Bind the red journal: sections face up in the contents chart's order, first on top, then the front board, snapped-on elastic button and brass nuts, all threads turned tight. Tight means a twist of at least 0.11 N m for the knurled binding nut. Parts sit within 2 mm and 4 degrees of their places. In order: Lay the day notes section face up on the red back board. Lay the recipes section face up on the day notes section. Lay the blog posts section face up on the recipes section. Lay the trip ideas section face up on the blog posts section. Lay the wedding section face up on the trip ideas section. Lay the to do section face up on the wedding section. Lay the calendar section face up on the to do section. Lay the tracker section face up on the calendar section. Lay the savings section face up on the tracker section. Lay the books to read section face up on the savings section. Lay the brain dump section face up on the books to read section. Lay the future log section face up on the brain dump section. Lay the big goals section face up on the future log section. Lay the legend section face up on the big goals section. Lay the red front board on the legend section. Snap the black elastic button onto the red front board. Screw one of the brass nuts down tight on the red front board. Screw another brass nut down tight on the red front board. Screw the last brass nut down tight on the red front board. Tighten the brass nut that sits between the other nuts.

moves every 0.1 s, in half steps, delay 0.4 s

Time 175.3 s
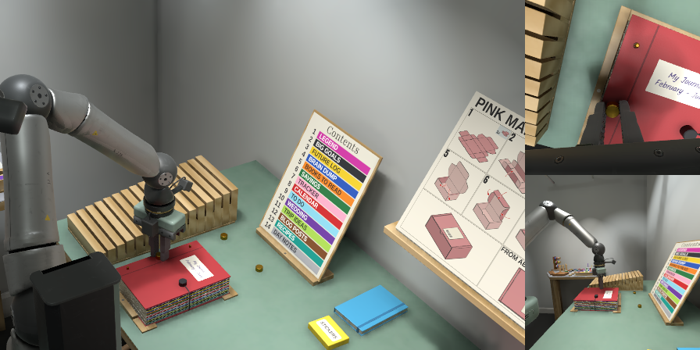C533 R461810631500600500584500446017e403693593

R500500500500406500500
R500498500500390500500
R500500500500386500500
R500500500500386500500
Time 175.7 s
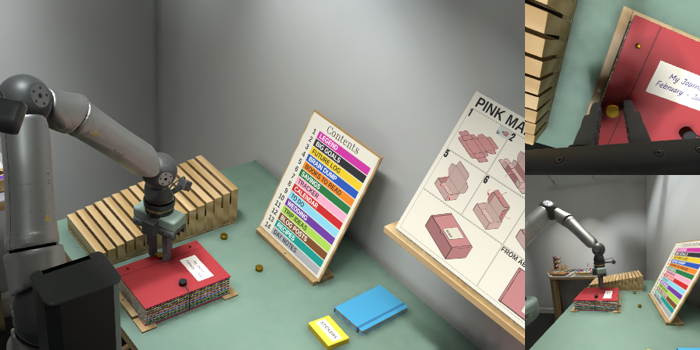C533 R461810631500600500587500450026e404693593

R500500500500386500500
R500500500500386500500
R500500498500386500500
R500498500500386500500
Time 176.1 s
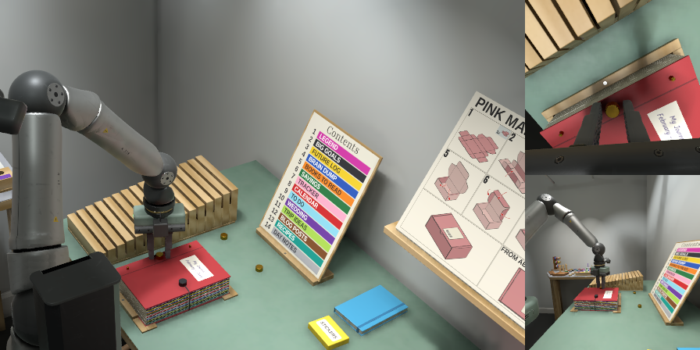C533 R461810631500600500593500538026e414687588

R500500500500386500500
R500500500500386500500
R500500500500388500500
R500500500500388500500
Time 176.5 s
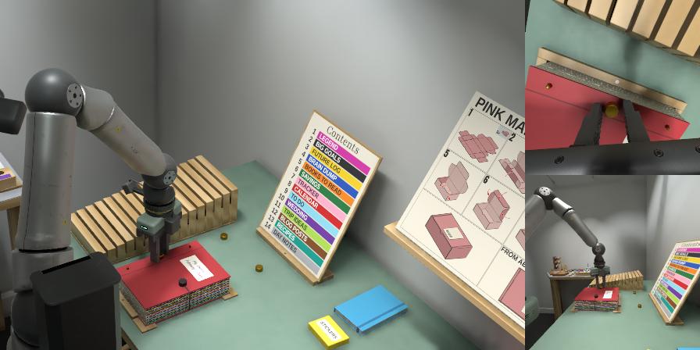C533 R461810631500600500530500595026e422685584

R500500500500386500500e539494486
R500500500500386500500
R500500500500386500500
R500500500498386500500
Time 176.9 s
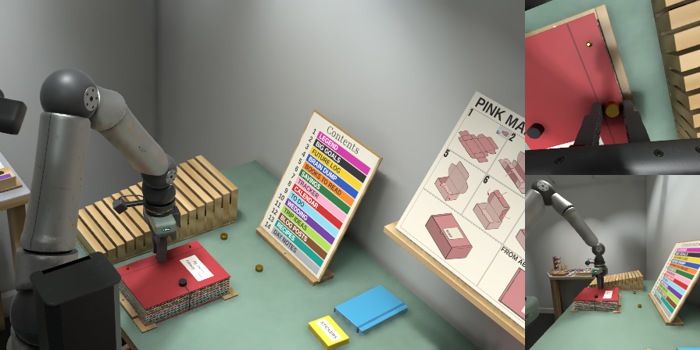C533 R461810631500600500446500584026e429683581

R500500498500388500500
R500500500500386500500
R500500500500386500500
R500500500500386500500
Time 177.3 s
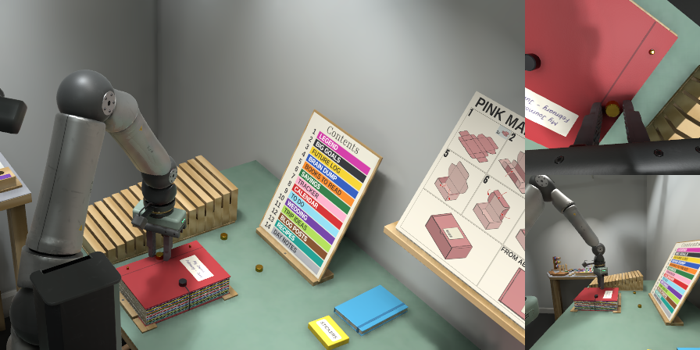C533 R461810631500600500403500522026e435682579

R500500500500388500500
R500500500500386500500
R500500500500386500500
R500500500500386500500
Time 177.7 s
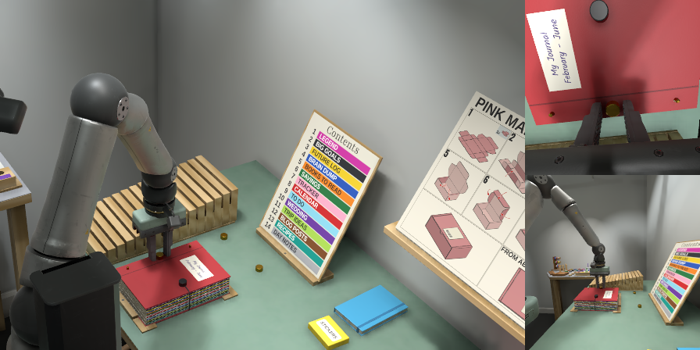C533 R461810631500600500421500439026e442682576

R500500500500386500500
R500500500500388500500
R500500500500386500500
R500500500500386500500
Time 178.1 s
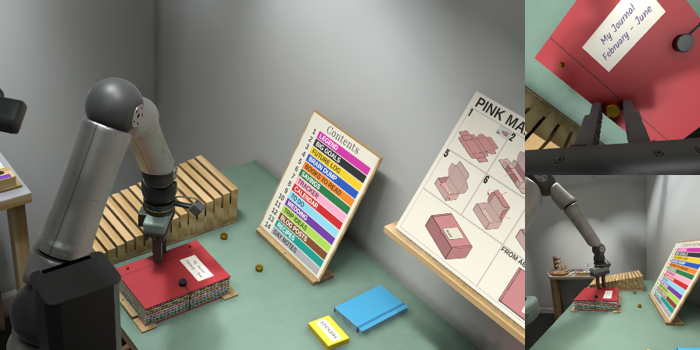C533 R461810631500600500496500400026e449683573

R500500500500396500500e545514483
R500500500500436500500
R502500500500478502500
hold
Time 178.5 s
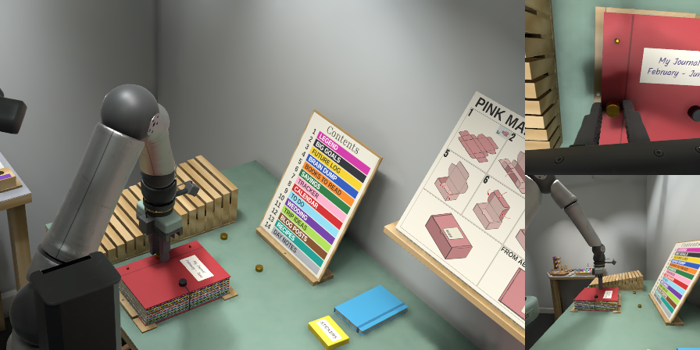C533 R461810631500600500575500434026e456684571

hold
R500502500500506500483
R500500500500516500500
R500500500500554500500
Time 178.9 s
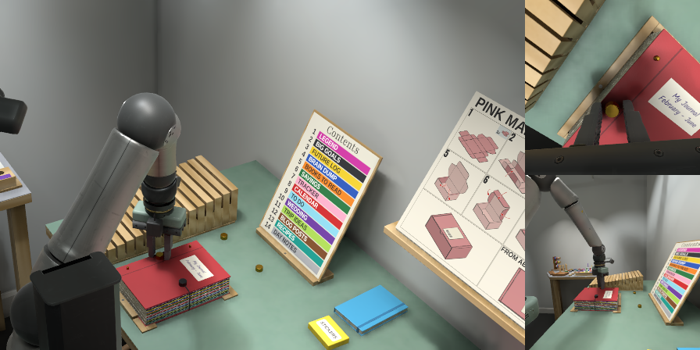C533 R461810631500600500598500479026e462686568

R500500500500594500500
R500500500500612500500
R500500500500614498500
R500500500500614498500
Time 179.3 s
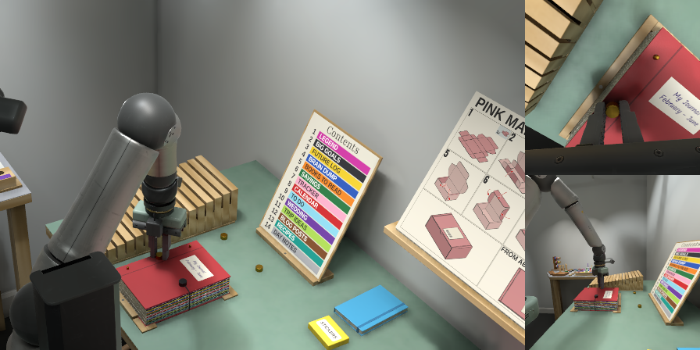C533 R461810631500600500596500473017e462686568

R500500500500614500500
R500500500500614500500
R498500500500614500500
R498500502500614500500
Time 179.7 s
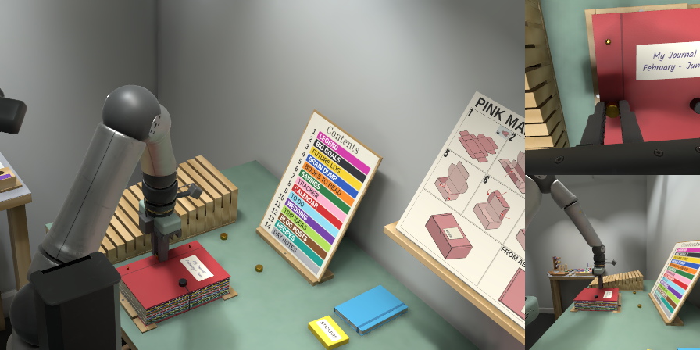C533 R462810631500600500549500413017e454684571

R500500502500614500500
R500500502500614500500
R500500502500612500500
R500500502500614500500
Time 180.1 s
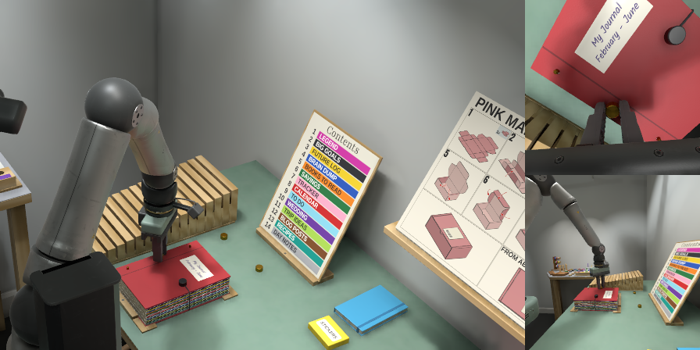C533 R462810631500600500463500407017e447683574

R500500502500614500500
R500500502500614500500
R502500502500614500500
R502500502500614500500
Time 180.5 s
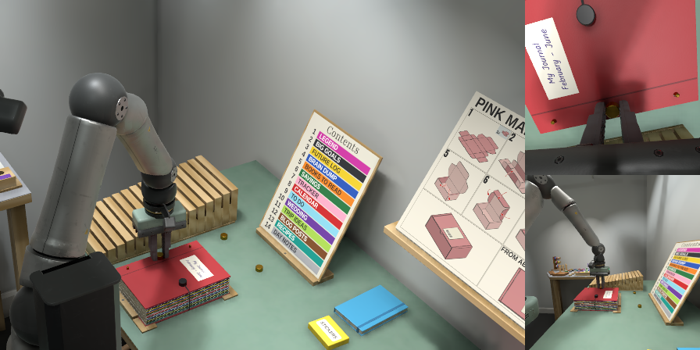C533 R461810631500600500405500468017e440682577

R502500502500614500500e476504509
R502500502500614498500
R502500502500614498500
R502500500500614500500
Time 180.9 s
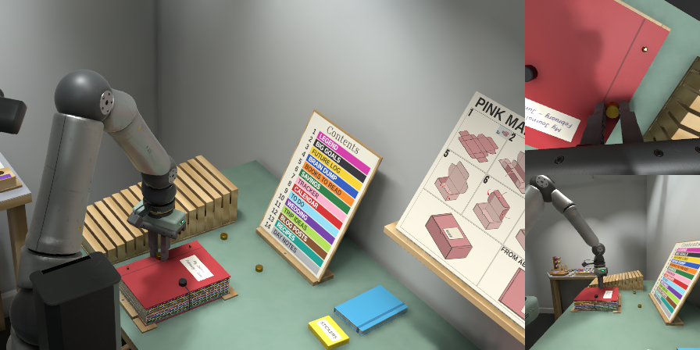C533 R461810631500600500415500553017e433683580

R502500500500614500500
R502500500500614498500
R500500500500614498500
R500500500500614500500
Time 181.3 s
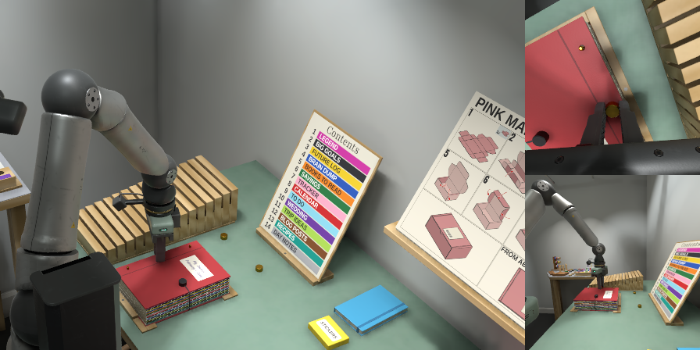C533 R461810631500600500487500599017e426684582

R500500500500614500500
R500500500500614500500
R500500500500616500500
R500500500500616500500
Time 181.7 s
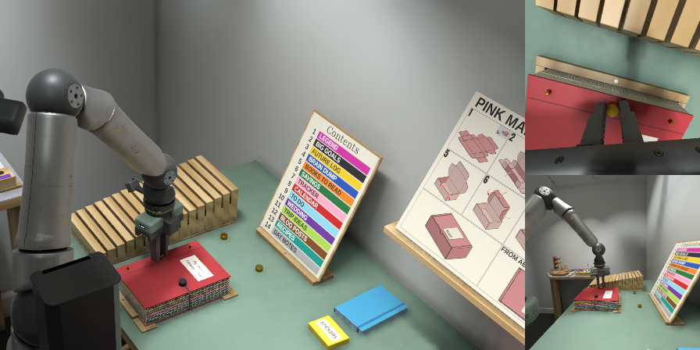C533 R461810631500600500575500566017e417686587

R500500500498608500500
R500500500498568500500
hold
hold
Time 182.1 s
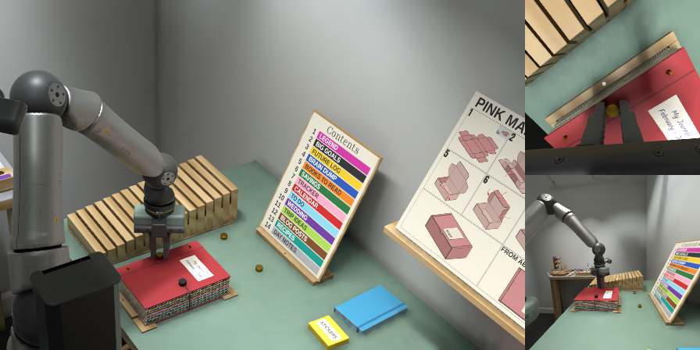C533 R461810631500600500600501495017e410689590

hold
R500500500500500500513
hold
hold
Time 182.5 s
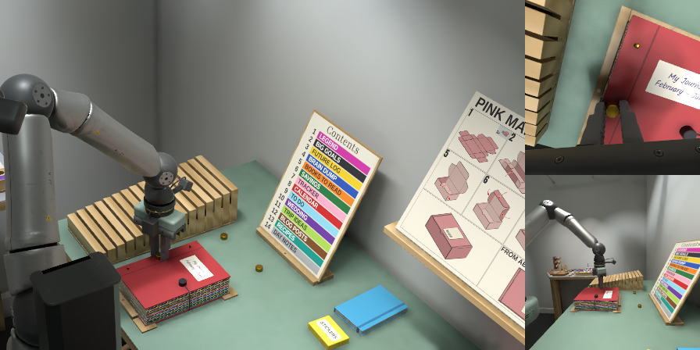C533 R462810631500600500584500447017e404693593

hold
R505488505500492500500
R514464514500476500500
R535454538500456500500
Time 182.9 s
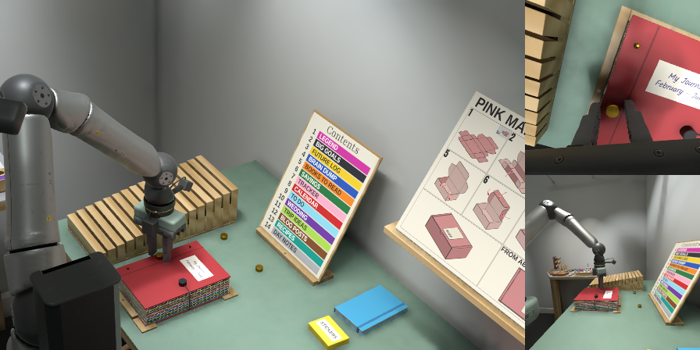C533 R461810631500600500584500446030e404693593

R563464566500436500500
R582482585500426500500
R587490592500426500500
R587496594500428500500
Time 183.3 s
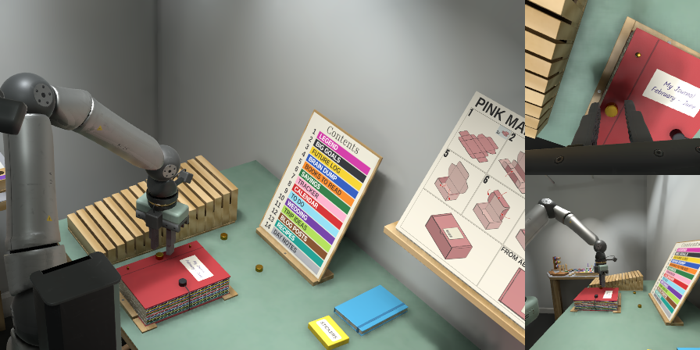C533 R464805634500600500591500458030e405691592

R586502596502428500500
R576508583502436500500
R559510564502448500500
R534508540502464500500
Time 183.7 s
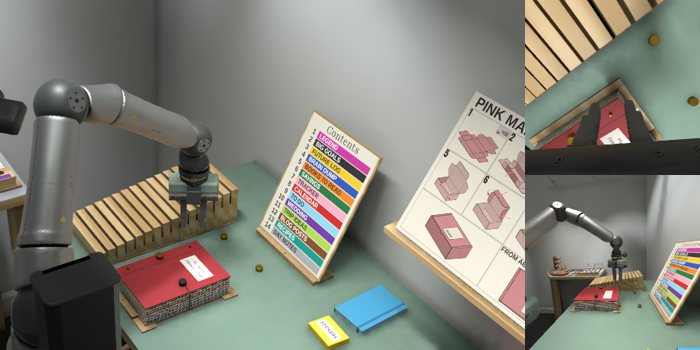C533 R482801652500600499599500512030e419698600

R514504516
hold
hold
R500530500500500500500
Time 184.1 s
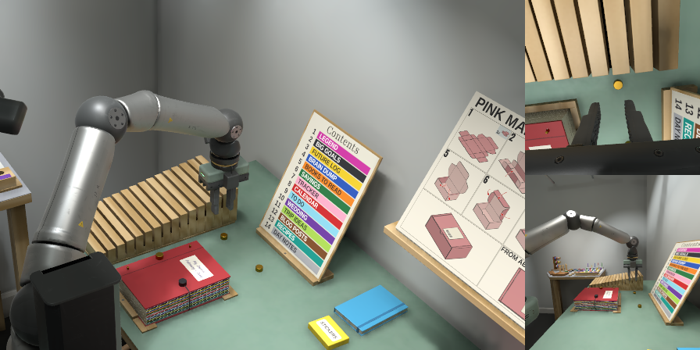C533 R497802669500600499584500554030e436711609

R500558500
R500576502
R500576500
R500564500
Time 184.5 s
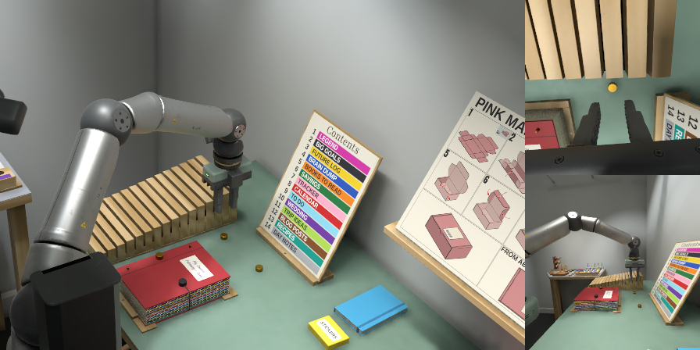C533 R498803670500600500582500557030e438712609

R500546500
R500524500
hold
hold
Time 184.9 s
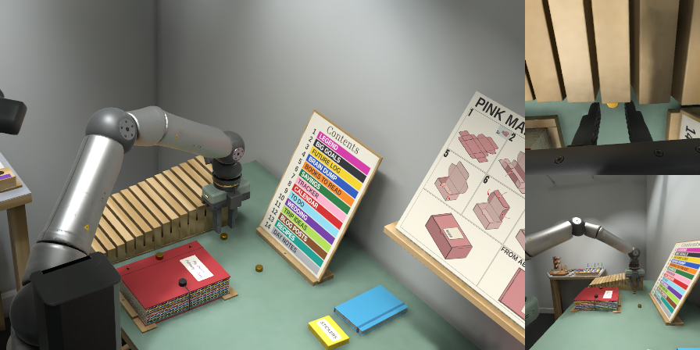C533 R498820670500600500582501557030e440719613

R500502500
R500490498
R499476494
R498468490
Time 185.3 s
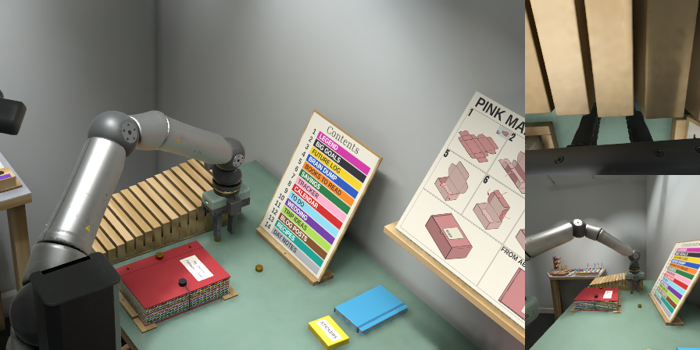C533 R498822670499600500582501557030e440722614

R495474479
R495480469
R496486471
R499494482
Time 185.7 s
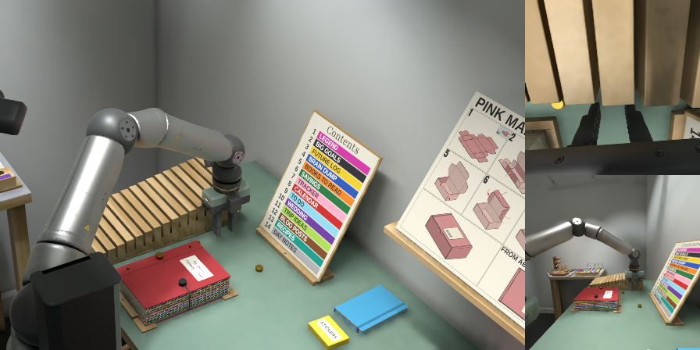C533 R497819669500600500582500557030e440720613

R499498492
hold
hold
R478500497500502500500
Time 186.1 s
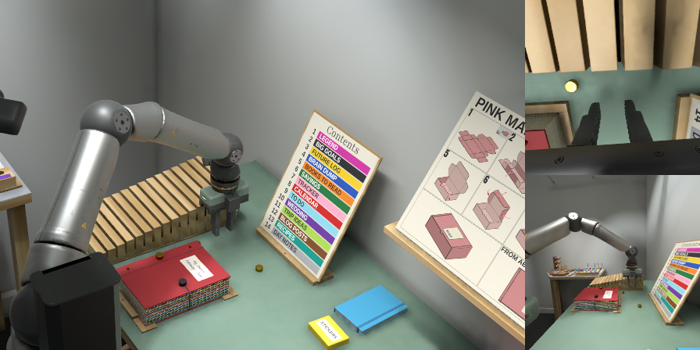C533 R497815663500600500582500557030e438713610

R455500493500506500500
R440500493500508500500
R440506493500508500500
R455520493500506500500
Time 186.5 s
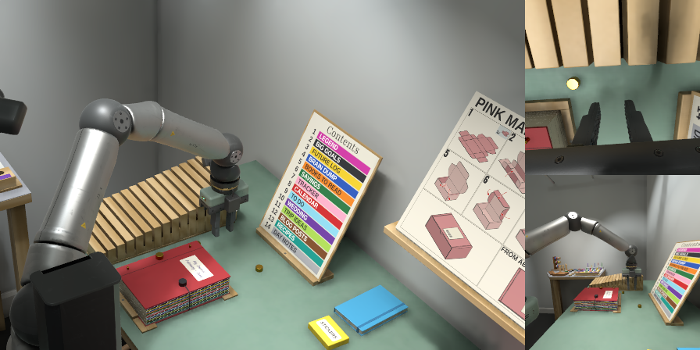C533 R496815662500600500582500557030e437713610

R476534496
R492540499
R498536500
R500520500
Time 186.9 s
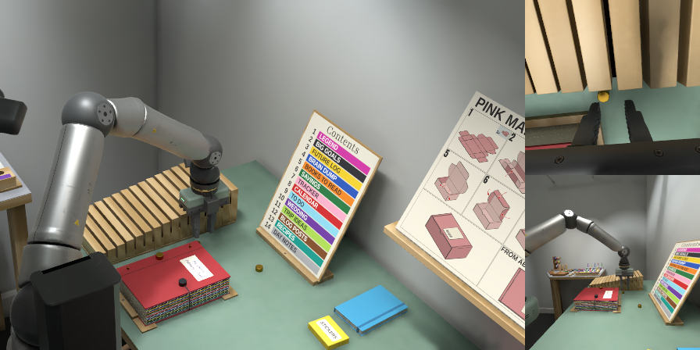C533 R484816661500600500585500552030e430708608

hold
R500500500
R500500500
R500500500500500500480
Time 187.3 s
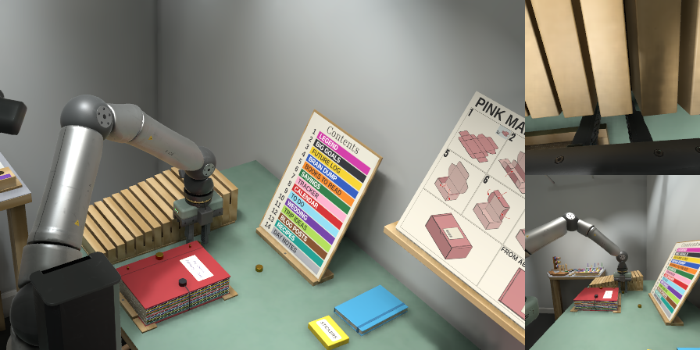C533 R482824660500600500586500552030e429711610

hold
hold
hold
R500496500500498500500
R500474500500484500500
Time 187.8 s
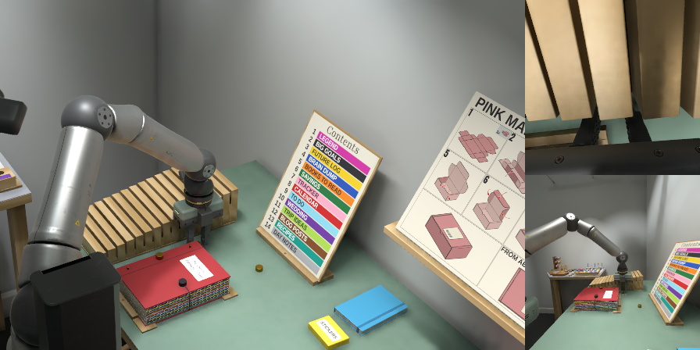C533 R482824660500600500586500552017e429712610

R500450500500464500500
R500434498500436500500
R498430498500412500500
R499442496500402500500
R499458494498398500500
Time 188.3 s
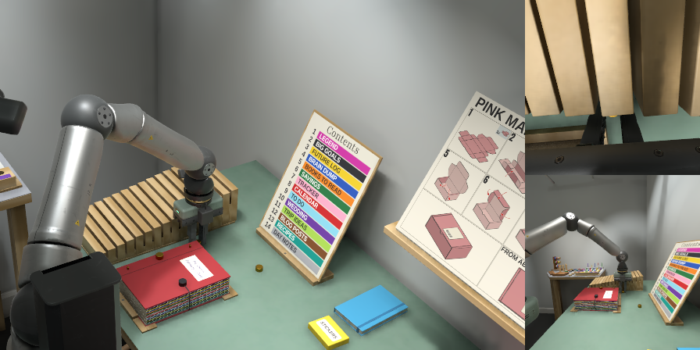C533 R482822661500600500583500556017e429710609

R499470492498398500500
R498476490500396500500
R498482488500396500500
R498484486500398502500
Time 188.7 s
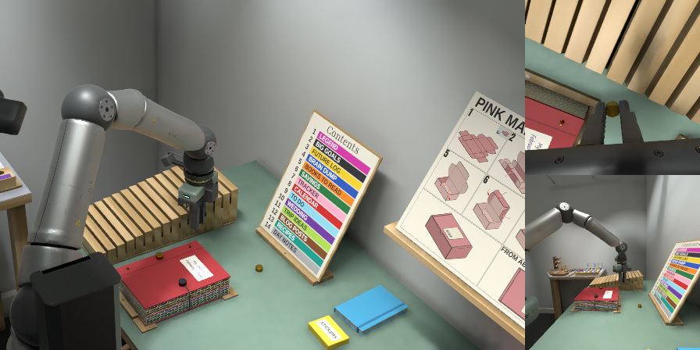C533 R482807660500600501535499594017e432701602

R498488486500398502500
R498492486500398500500
R496494485500396500500
R496494485500396500500
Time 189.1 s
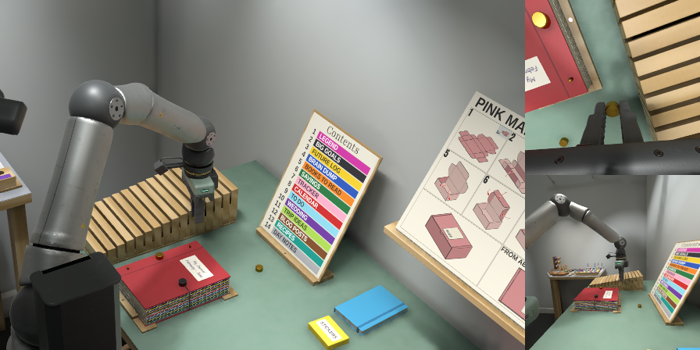C533 R481802658500600500458500591017e437695595

R498496484500396500500
R497498483500398500500
R496498485500398500500
R496498485500396500500
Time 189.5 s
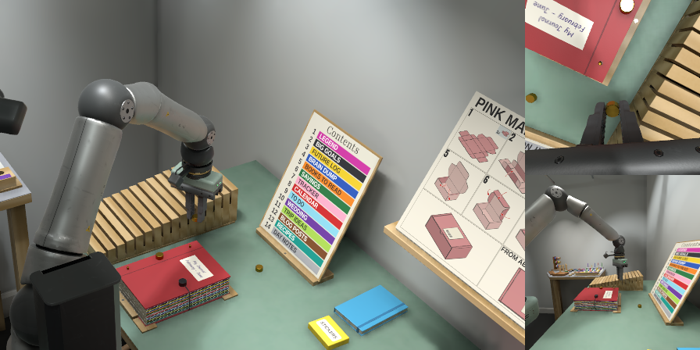C533 R480800654500600500406500533017e442691589

R498500484500396500500
R498500484500396500500
R496500485500398500500e530496476
R496502485500398500500
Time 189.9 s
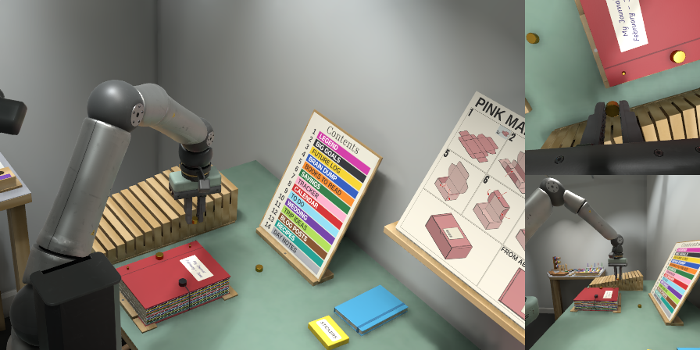C533 R480799651500600500410500456017e447689584

R498502486500396500500
R496502485500396500500
R498504486500396500500
R498506486500398502500
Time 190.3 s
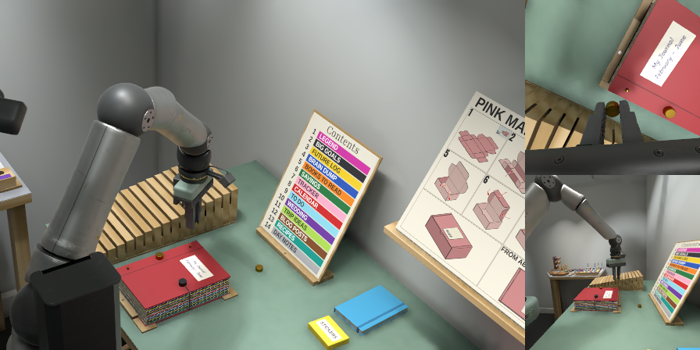C533 R479799647500600500469500405017e453688579

R498506488500400502500
R498506490500408500500
R499508494500430500500e530510486
R500508498500456500500e532512487
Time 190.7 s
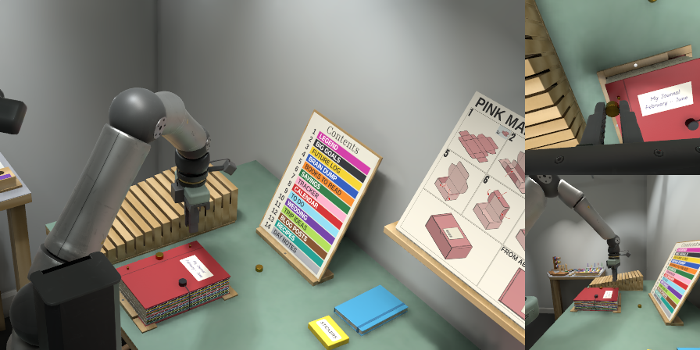C533 R479800644500600500547500412017e458688574

R500504498500478500500e520508491
hold
hold
hold
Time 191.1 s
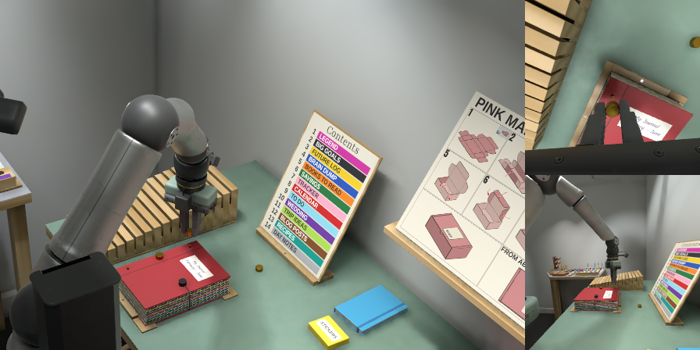C533 R478801642500600500592500460017e465689570

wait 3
R500524500e517514507
R500544500e531526511
R500540502
R498526500
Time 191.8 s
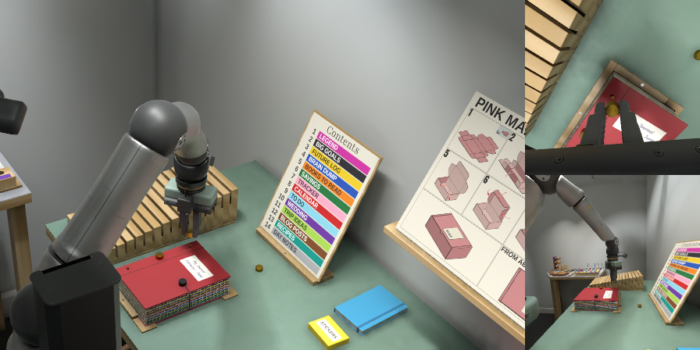C533 R478802642500600500595500469017e467690569

hold
R500506500
hold
hold
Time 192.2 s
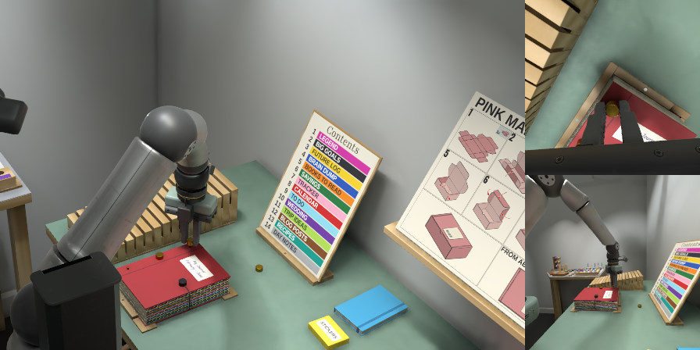C533 R478808642500600500595500469017e471694571

R500502500500546500500
R500502500500594500500
R500502500500610500500
R500502500500612500500
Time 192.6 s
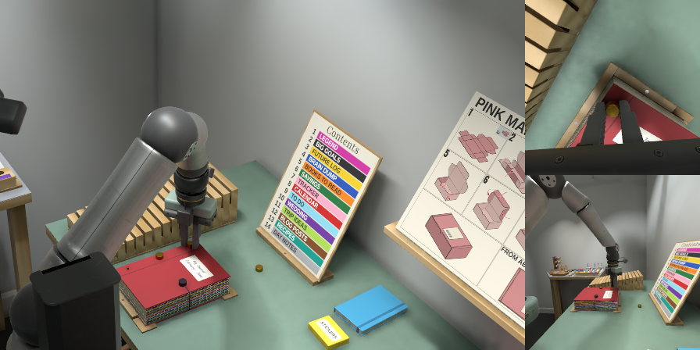C533 R478810642500600500595500469017e472694572

R500502500500610500500
R500500500500610500500
R500500500500612500500
R500500500498610500500
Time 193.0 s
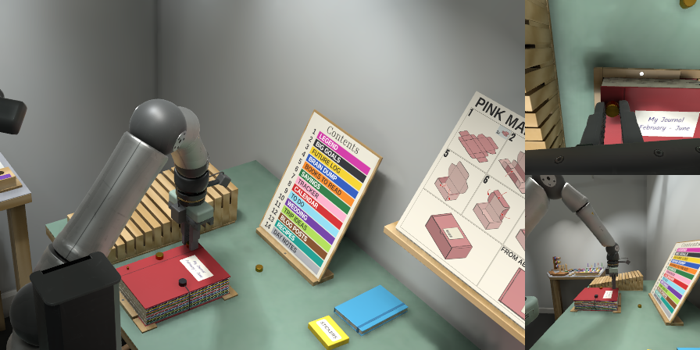C533 R478810642500600500555500417017e466692574

R500500500498610500500
R500500500500610500500
R500500500500610500500
R500500500498610500500
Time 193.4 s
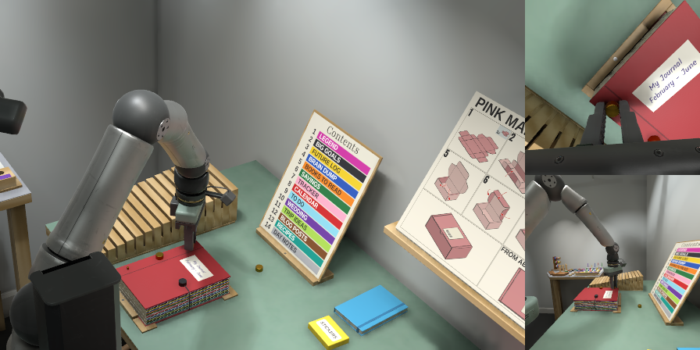C533 R478810642500600500474500404017e459690578

R500500500498610500500
R500500500500610500500
R500500500500610500500
R500500500500610500500
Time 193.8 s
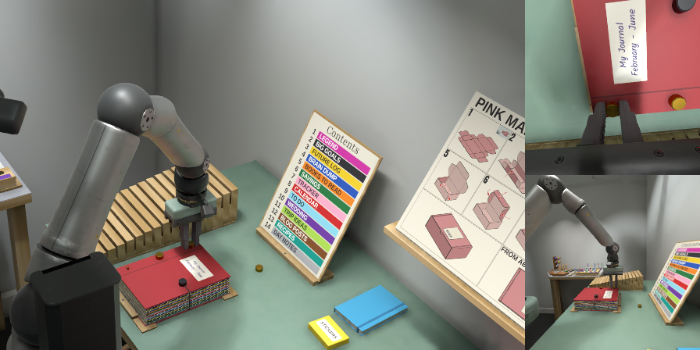C533 R478810642500600500410500456017e451689582

R500500500500610500500e474502512
R500500500500610500500
R500500500500610500500
R500500500500610500500
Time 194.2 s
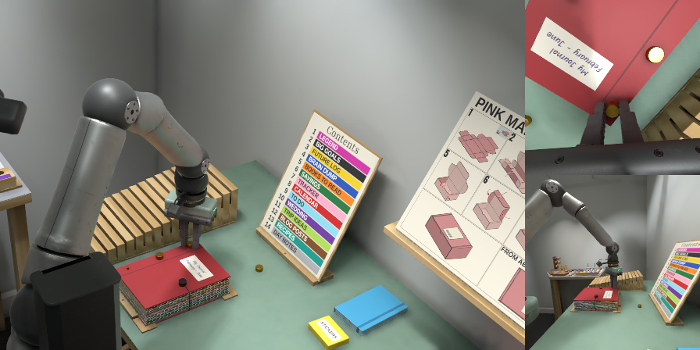C533 R478810642500600500412500548017e442689586

R500500500500610500500
R500500500498610500500
R500500500498610500500
R500500500500610498500
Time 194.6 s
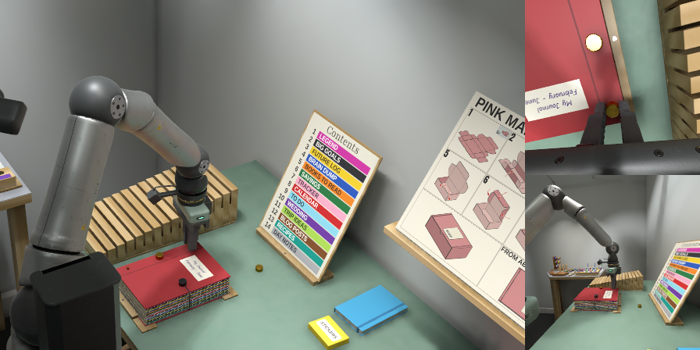C533 R478810642500600500468500595017e438690589

R500500500500610498500
R500500500500610500500
R500500500500610500500
R500500500500610500500
